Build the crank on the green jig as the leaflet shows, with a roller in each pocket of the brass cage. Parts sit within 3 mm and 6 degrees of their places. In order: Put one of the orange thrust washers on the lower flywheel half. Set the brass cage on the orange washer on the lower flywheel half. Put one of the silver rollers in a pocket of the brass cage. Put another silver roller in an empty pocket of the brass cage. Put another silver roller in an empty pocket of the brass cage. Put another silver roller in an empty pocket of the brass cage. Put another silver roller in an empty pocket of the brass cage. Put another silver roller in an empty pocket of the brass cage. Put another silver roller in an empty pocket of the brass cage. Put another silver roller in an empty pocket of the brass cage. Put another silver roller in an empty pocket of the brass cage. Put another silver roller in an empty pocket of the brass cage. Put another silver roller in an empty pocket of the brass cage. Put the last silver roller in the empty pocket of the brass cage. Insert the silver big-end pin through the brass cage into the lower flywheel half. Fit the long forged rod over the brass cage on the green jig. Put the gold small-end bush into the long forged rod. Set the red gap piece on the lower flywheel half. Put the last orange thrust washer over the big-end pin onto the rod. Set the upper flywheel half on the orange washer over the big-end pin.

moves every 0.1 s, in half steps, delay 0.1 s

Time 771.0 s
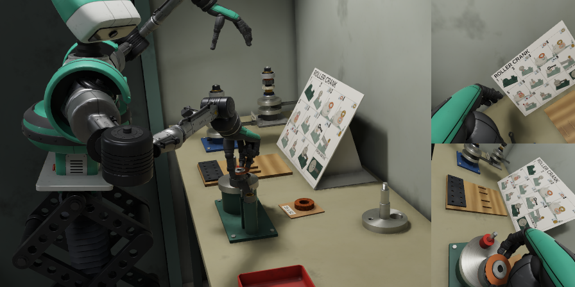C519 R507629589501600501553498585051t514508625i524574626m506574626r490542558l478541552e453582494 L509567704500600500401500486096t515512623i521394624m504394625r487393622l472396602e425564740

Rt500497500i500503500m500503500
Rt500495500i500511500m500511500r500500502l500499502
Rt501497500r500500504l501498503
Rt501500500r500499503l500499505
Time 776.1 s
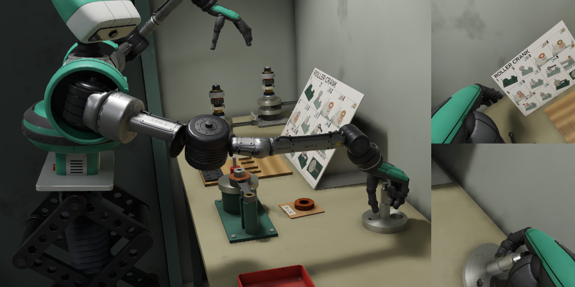C519 R592651560500600500592500538039t515520624i524573625m506574625r490540566l478539559e489593536 L509567704500600500401500486096t515512623i521394624m504394625r487393622l472396602e425564740

hold
Rt500506500i500494500m500495500
Rt500511500i500489500m500489500
Rt500512500i500488500m500488500
Rt500510500i500494500m500490500
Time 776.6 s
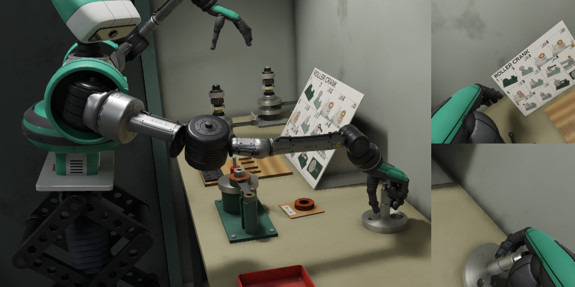C519 R592651560500600500592500538025t515527624i524566626m506567625r490540566l478539559e489593536 L509567704500600500401500486096t515512623i521394624m504394625r487393622l472396602e425564740

Rt500498500i500499500
Rt501508497i499494498m500497498r500500499
Rt503525490i498486495m500489494r500500497l501500498
Rt504533486i497483493m499486492
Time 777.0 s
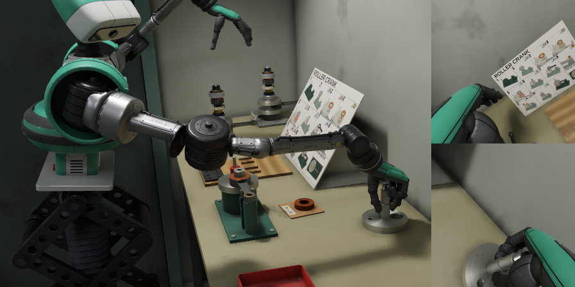C519 R592651560500600500592500538018t515530624i524562625m506562625r490540565l478539559e489593536 L510567704500600500401500486096t515512623i521394624m504394625r487393622l472396602e425565740

Rt503531487i497484494r500500497l501501497
Rt503531487i497483494m499485493r500500497
Rl501500498
Rr500500497l500500498
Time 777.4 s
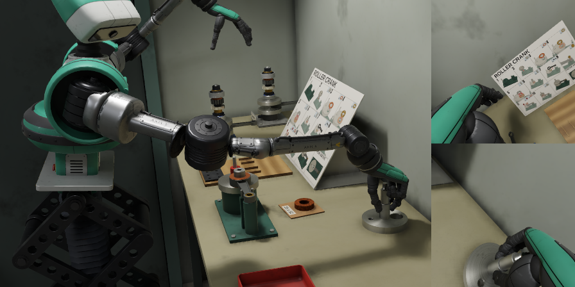C519 R592651560500600500592500538016t515531624i524562625m505561625r490540561l479540556e489593536 L509567704500600500401500486096t515512623i521394624m504394625r487393622l472396602e425564740

hold
R500496500t504532487r500501497l500500498
R500494500
R500492500t504532486r500501497l500501498
R500490500t504534485i496482493m500484493l500501498
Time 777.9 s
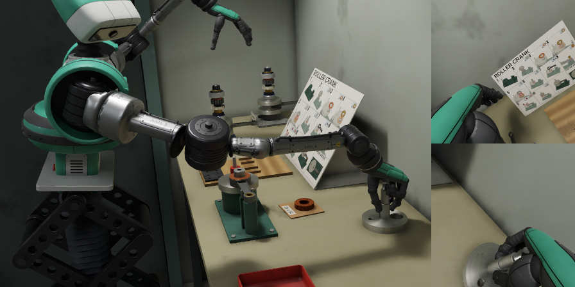C519 R592651560499600500592500538016t515531624i524562625m505562625r490541558l479540553e488593536 L510567704500600500401500486096t515512623i521394624m504394625r487393622l472396602e425565740

R500488500t504536483i496480492m500483492r500501498
R500484500t505538481i496479491m500482490l500501499
R500482500t505537482m499482491r500501499l500501499
Rt504536483i497480492m499483491r499501499
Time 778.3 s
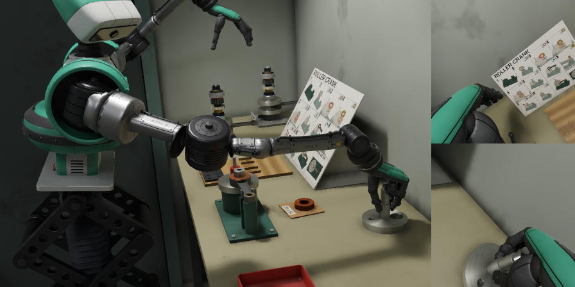C519 R592650560499600500592501538016t515531624i523562625m507562625r490542556l478542551e488593535 L510567704500600500401500486096t515512623i521394624m504394625r487393622l472396602e425565740

R498482501t504535483i498481492
Rt503534485m500484492
Rt503533485i497482493r500501500
Rt503532486i496484494m498484492
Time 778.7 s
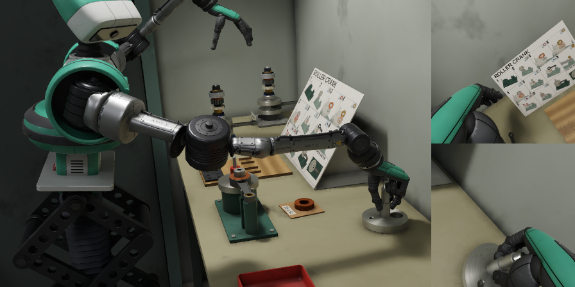C519 R592650560499600500592501538016t514531624i526561625m507562625r490543556l478542551e488592535 L510567704500600500401500486096t515512623i521394624m504394625r487393622l472396602e425564740

R498486501t504530487i496485494m499485492
R498478501t504529488m499485493
R498470501500502500500i496485495
R498458501499508498500t504528489
